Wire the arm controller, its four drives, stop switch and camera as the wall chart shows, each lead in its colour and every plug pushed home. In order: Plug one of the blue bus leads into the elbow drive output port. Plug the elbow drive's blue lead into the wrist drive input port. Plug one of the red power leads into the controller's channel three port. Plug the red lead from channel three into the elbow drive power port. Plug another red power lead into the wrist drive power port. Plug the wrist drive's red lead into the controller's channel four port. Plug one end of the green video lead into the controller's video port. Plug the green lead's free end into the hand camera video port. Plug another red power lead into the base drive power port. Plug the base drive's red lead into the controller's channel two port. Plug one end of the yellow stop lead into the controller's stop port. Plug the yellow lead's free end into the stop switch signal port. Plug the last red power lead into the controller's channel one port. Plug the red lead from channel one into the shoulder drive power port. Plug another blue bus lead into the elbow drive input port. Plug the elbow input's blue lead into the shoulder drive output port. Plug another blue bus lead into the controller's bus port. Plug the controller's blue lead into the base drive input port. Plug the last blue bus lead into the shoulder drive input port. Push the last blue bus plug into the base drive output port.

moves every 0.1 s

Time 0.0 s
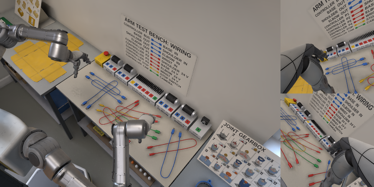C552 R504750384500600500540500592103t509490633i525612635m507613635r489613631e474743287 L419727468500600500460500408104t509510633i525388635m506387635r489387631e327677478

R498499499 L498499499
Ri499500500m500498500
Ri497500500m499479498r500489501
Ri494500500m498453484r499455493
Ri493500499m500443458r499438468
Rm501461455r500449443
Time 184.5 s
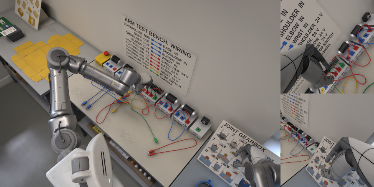C552 R605735341468594513537500593011t515531634i516570635m507547581r489543571e584686226 L505755456493599515416502445013t515470634i517429635m507453580r489456571e402684440

L479480500484505491500e461497488
L478480500483505491500
L478479501483505491500
L478479501483505492500
L476478501484505492500
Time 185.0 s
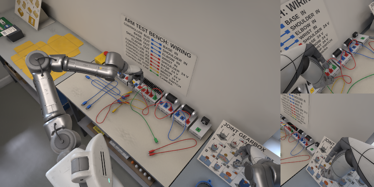C552 R605735341468594513537500593011t515531634i516570635m507547581r489543571e584685227 L494745455509598484411501454013t515470634i517429635m507453580r489456571e382683432

L475476500484505493500
L476477499487504495500
L480480498493502497500
L486487498497501499500
L494494499
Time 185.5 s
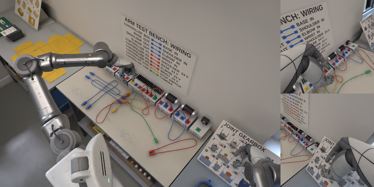C552 R604735341468594513537500593011t515531634i516570635m507547581r489543571e584685227 L485735454515594469409501458013t515470634i517429635m507453580r489456571e372684427

hold
hold
L499499499
hold
hold
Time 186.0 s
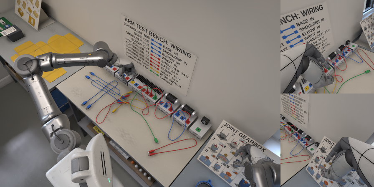C552 R605735341468594513537500593011t515531634i516570635m507547581r489543571e584685227 L485735454515594469409500458013t515470634i517429635m507453580r489456571e372684427

R498499499 L499499499
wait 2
L499499499
B500503500
B500512500
B500524500
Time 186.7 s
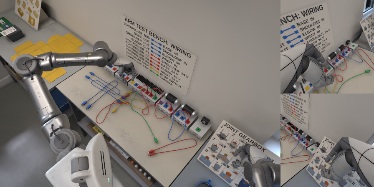C552 R604735342467594513537500593011t515531634i516570635m507547581r489543571e583685228 L484734455514594469409500458013t515470634i517429635m507453580r489456571e370684428

B500536500
B500546500
B501554499
B501559499
B500563500
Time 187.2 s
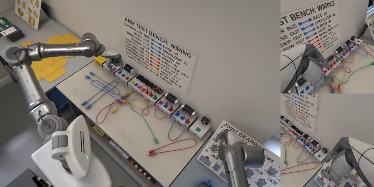C552 R584735360468594513537500593011t515531634i516570635m507547581r489543571e564685246 L464735474514594469409500458013t515470634i517429635m507453580r489456571e352684446

B500563500
B500562500
B500558500
B500550500
B501542500
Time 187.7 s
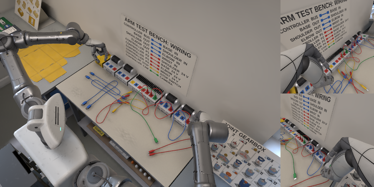C552 R560735383468594512537500593011t515531634i516570635m507547581r489543571e540685268 L440735496515594469409500458013t515470634i517429635m507453580r489456571e328684468

B501532500
B500520500
hold
hold
hold
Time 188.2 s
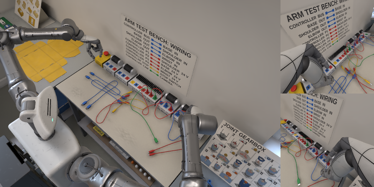C552 R553735389468594513537500593011t515531634i516570635m507547581r489543571e533686274 L434735502515594469409500458013t515470634i517429635m507453580r489456571e321684475

hold
hold
hold
hold
hold
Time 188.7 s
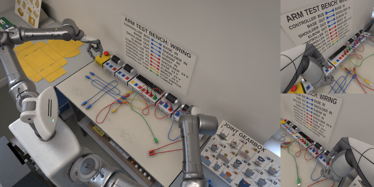C552 R553735389468594513537500593011t515531634i516570635m507547581r489543571e533685275 L434735502515594469409500458013t515470634i517429635m507453580r489456571e321684475

hold
R494507503500494501500
R489515507501487501500
R488519508501484502500
R487519508500482502500
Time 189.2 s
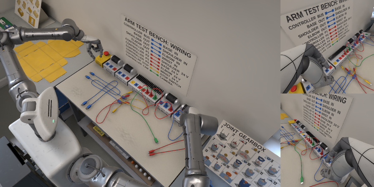C552 R550741391464593508522500598011t515531634i516570635m507547581r489543571e536686279 L434735502514594469409500458013t515470634i517429635m507453580r489456571e322684475

R488517507500482502500
R489516507500482502500
R489515506500482502500
R489515507500482502500
R490515507500482502500
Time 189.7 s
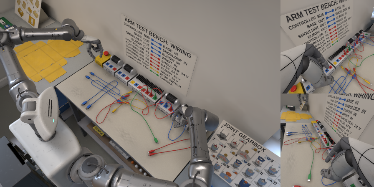C552 R544750395461592495487500599011t515531634i516570635m507547581r489543571e543690291 L434735502514594469409500458013t515470634i517429635m507453580r489456571e321684475

R490514506499482503500e511509530
R490513506499482503500e510509531
R490513506499482502500e509510530
R491513506499482502500e508511531
R491513505499482502500
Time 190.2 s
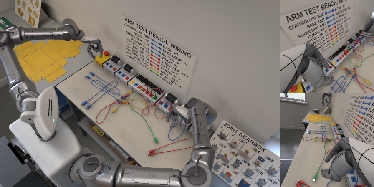C552 R539758398461590480453500588011t515531634i516570635m507547581r489543571e548696306 L434735502514594469409500458013t515470634i517429635m507453580r489456571e321684475

R491513505499482501500
R491513506499482501500
R490513505498482502500
R490513505498482502500
R491513505498482501500e500510533
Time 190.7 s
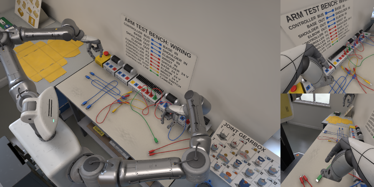C552 R534765401468588465426500567011t515531634i516570635m507547581r489543571e550703322 L434735502514594469409500458013t515470634i517429635m507453580r489456571e321684475

R491514505498482501500
R490513505498482501500
R490514505498482500500
R490514505498482500500
R490514505498482501500
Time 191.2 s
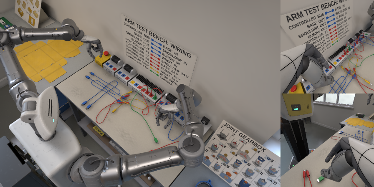C552 R530773404481586453407500538011t515531634i516570635m507547581r489543571e549709339 L434735502514594469409500458013t515470634i517429635m507453580r489456571e321684475

R491514504498482500500e493511532
R490514504498482500500e491508531
R490514504498482500500
R490515504498482500500
R490517504498481500500
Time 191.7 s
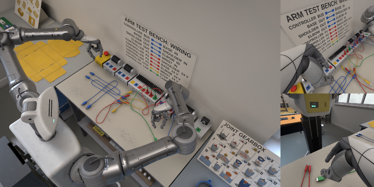C552 R526782407497584446400500504011t515531634i516570635m507547581r489543571e545715354 L434735502515594469409500458013t515470634i517429635m507453580r489456571e321684475

R490518504498481500500
R490518504498482499500
R490519503498482499500e487512525
R489522503498482499500e485510526
R490524503499483499500e483505528
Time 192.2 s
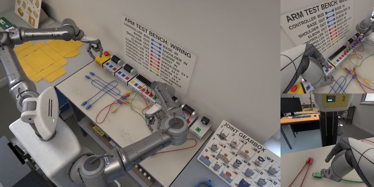C552 R522792409515582444404500473011t515531634i516570635m507547581r489543571e539722368 L434735502514594469409500458013t515470634i517429635m507453580r489456571e321684475

R493524502499488499500e486508521
R496520501500494499500e491513513
R498512499500498500500e495508506
Re497502504
hold
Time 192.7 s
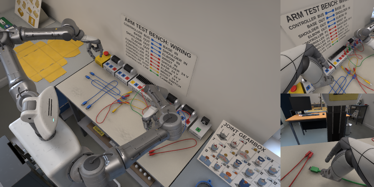C552 R519802410524580446409500459011t515531634i516570635m507547581r489543571e535725374 L434735502514594469409500458013t515470634i517429635m507453580r489456571e321683475

hold
hold
hold
R501500499
hold
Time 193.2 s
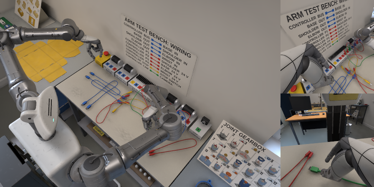C552 R519802410524581446409500459011t515531634i516570635m507547581r489543571e535725374 L434735502514594469409500458013t515470634i517429635m507453580r489456571e321684475

hold
R500499499
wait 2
R503503493
R506507487501500499500
R508511483
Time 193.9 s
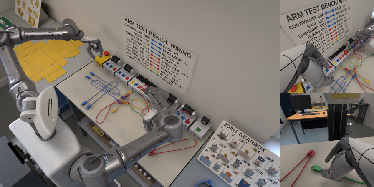C552 R521804407525581447409501459011t515531634i516570635m507547581r489543571e536726372 L434735502515594469409500458013t515470634i517429635m507453580r489456571e321684475

R508513483501500499500
R506514486
R504513490
R502511495
R501508497
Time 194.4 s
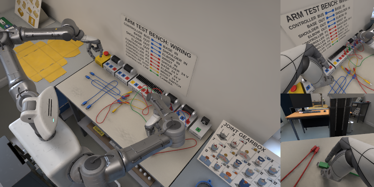C552 R524811402526581447409502459011t515531634i516570635m507547581r489543571e538729368 L434735502515594469409500458013t515470634i517429635m507453580r489456571e321684475

R500504498
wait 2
Ri500501500
Rt500501500i500499500
Rt501504500i500496500
R500500498500500499500
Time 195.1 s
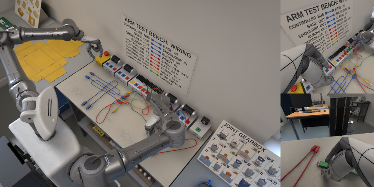C552 R524812402526581447409502459010t515531634i517569635m507547581r489543571e538730368 L434735502514594469409500458013t515470634i517429635m507453580r489456571e321683475

Ri500496500
Rt500504500i500496500
Ri500495500
Rt500499500i500498500
Rt501512496i502487495m500500498r500500499
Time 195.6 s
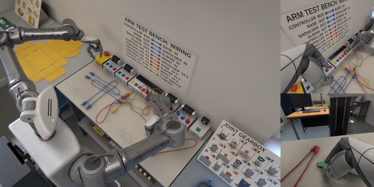C552 R524812402527580447409503459005t516535634i517565636m507547581r489543571e538730368 L434735502515594469409500458013t515470634i517429635m507453580r489456571e321683475

R500499498t503526490i505475489m500500496r500500497
R500493498t503530487i505472486
R501485499501501500500t502522492i504480492m500500497r500500497
R502477499502502501500t501515495i502487495m500500497r500500497e504484496
R503472499502504501500t501514496i501486495m500500497r500500497e505482494
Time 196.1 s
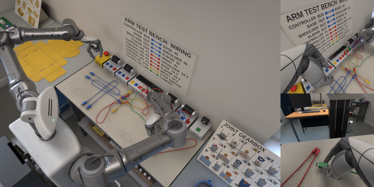C552 R524808402526581447409503460002t516537634i519563635m507547576r489544568e540725366 L434735502514594469409500458013t515470634i517429635m507453580r489456571e321684475

R506473499505509502500t501516495i501484494m500500497r500500497e509483485
R508476498508514503500t502520493i503480492m500500497r500501497e510485477
R509479498509516503500t503524491i504477490m500500497r500501497e512487474 Le503497502
R509481498509517503500t503527489i505474488m500500497r500501497e511489475
R509483498509517502500t504530487i506471486m500500497r500501498e510491472
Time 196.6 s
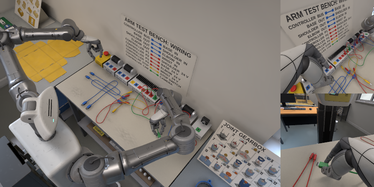C552 R527795402512588454402503481002t516537634i517563635m507547571r489545563e546716353 L434735502514594469409500458013t515470634i517429635m507453580r489456571e321684475

R510483499509517501500t503526489i505474488m500501497r500501498e509491472
R511486498510516501500t503525490i505475489r500501499e508492471
R512487497510516500500t502521492i504479491m500501498r500501499e507491472
R512488498510516500500t502523491i504477490
R511489498510516499500t502519493i504480492
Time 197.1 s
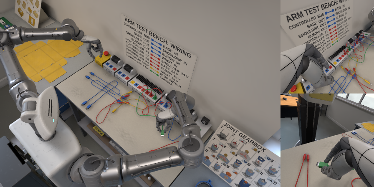C552 R532787403499595469401503513002t516537634i518563635m507549567r489546560e550710336 L434735502515594469409500458013t515470634i517429635m507453580r489456571e321684475

R511490498509517498500t502518494i501482493
R512490498510516498500t502519493i499480491
R512491498510516497500t503523491i501477489
R511493498509516497500t504526489i504474488m500500501
R511494498509516496500t504529487i503471485e499492475
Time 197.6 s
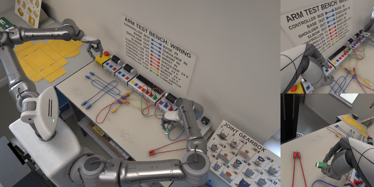C552 R539782403497599489411502546002t516537634i520563635m507549567r489546560e551707319 L434735502515594469409500458013t515470634i517429635m507453580r489456571e321684475

R512494499509516495500t505533485i503468483e498491476
R511494499509516495500t505533485e497492476
R511496498508516494500t505533485i506469484
R511496499507516494500t505533485
R511496499507516493500t505533485
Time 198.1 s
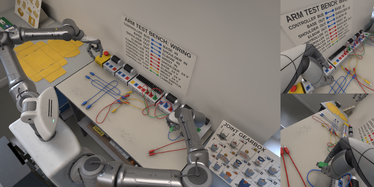C552 R547780404506600503430502571002t516537634i518563635m507549568r489546560e549702305 L434735502514594469409500458013t515470634i517429635m507453580r489456571e321684475

R511497499507517492500t505533485
R511497500507517492500t505533484
R511498500506516492500t505533484
R511499500505516491500t505533485
R510499501505516491500t505532485
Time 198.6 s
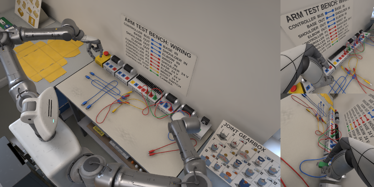C552 R554778404523597509456502590002t517538633i517563635m507549568r489546560e546698296 L434735502514594469409500458013t515470634i517429635m507453580r489456571e321684475

R510499501505515491500t505532485
R510500501504515490500t505532485
R511501501503516490500t505532485
R511500502503517490500t505532485
R512500503503517490500t505532485
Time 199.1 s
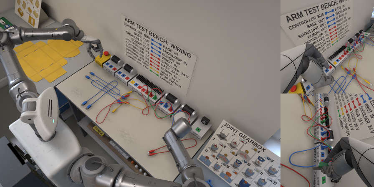C552 R561778405541591505485502599002t516538633i517563635m507549568r489546560e547706293 L434735502514594469409500458013t515470634i517429635m507453580r489456571e321684475

R512501503502516489500t505532485
R512501503501516489500t505532485
R512502503500516490500t505532485
R513502504499517490500t505532485e506511526
R514503504498517489500t505532485
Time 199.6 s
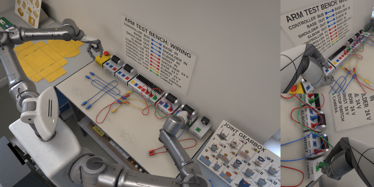C552 R568779407556582491516500599002t516538633i517563635m507549568r489546560e550713302 L434735502514594469409500458013t515470634i517429635m507453580r489456571e321684475

R514503504497517489500t505532485
R514504505497517490500t505532485
R514505506497516490500t505532485
R514506506496516490500t505533485
R515507506495517490500t504534484i507466482
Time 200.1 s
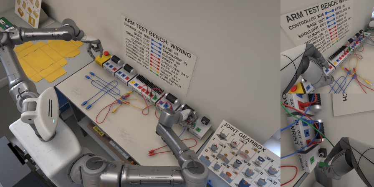C552 R577781409563571468545500589002t516538633i517563635m507549568r489546560e552721318 L434735502514594469409500458013t515470634i517429635m507453580r489456571e321684475

R516509507494517491500t504534484
R516512508494516491500t504534484
R515515508495513493500t504534484e494515539
R513517508496510495500t504534484
R511516507497505497500t504534484
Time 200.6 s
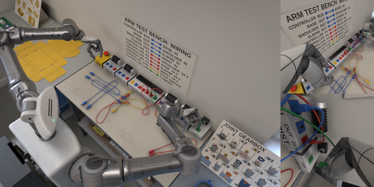C552 R586788412560559446567500574002t516538633i517563635m507549568r489546560e550728337 L434735502514594469409500458013t515470634i517429635m507453580r489456571e321683475

R507514505t504534484
R503507502t504534484
Rt503531486i506469485
R500499498t502523491i504476490m500500499
Rt501515495i503483494r500501499
